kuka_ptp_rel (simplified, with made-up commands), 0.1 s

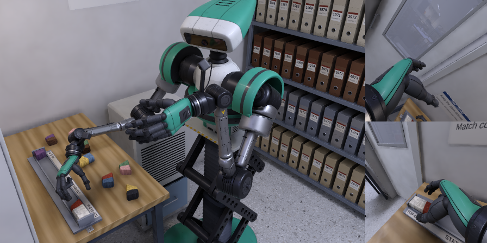R joints 26 19 -8 80 64 -61 -1, 581 -142 97, -3 66 -75, 98 18 11, 68, tips 15 5 125, 24 88 125, 6 89 126, -9 41 66, -21 39 59. L joints 40 12 5 136 26 -90 93, 492 173 520, 61 -78 -12, -78 -62 8, 96, tips 15 12 123, 21 -106 124, 4 -106 125, -13 -107 122, -28 -104 102. Torso joints 324. Base. Camera 878 802 924, -56 -66 -51, -76 65 -1

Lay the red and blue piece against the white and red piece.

R: PTP_REL {A1 1.13, A2 0.71, A3 -0.71, A4 -1.01, A5 1.47, A6 -1.91, A7 -3.91}
R: GRIP(68.2)
